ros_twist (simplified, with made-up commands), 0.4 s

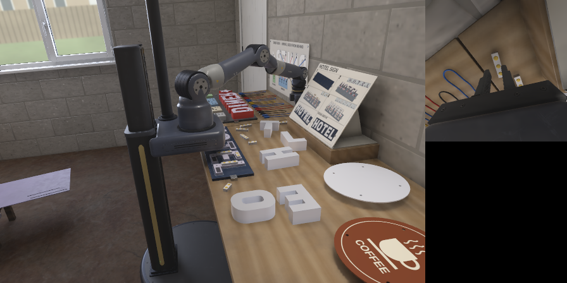R 648 325 42, 0 0 -100, -24 -97 0, 26. Base. Camera 0 -1132 540, 10 92 -38, 99 -14 -7

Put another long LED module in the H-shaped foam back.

twist: {linear: {x: 0.000, y: -0.008, z: -0.019}, angular: {x: 0.00, y: 0.00, z: -0.02}}
gripper: {position: 0.026}
cmd_vel: {linear: {x: 0.000, y: 0.000}, angular: {z: 0.000}}
